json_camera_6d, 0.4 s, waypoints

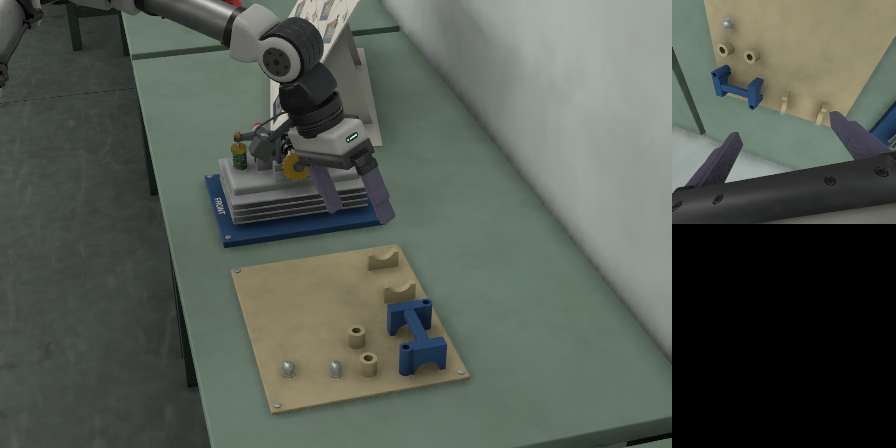R 28 -22 1310, 38 84 38, -55 -13 82, 108. Base. Camera 1695, -1 -84 -55
{"arm": {"position": [0.028, -0.022, 1.310], "rotation": [-0.745, 0.520, -0.418, -0.551, -0.127, 0.825], "gripper": 0.108}, "base": [0.000, 0.000, 0.000]}

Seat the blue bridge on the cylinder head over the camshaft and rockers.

{"arm": {"position": [0.090, 0.097, 1.253], "rotation": [-0.904, 0.427, -0.028, -0.267, -0.510, 0.818], "gripper": 0.108}, "base": [0.000, 0.000, 0.000]}
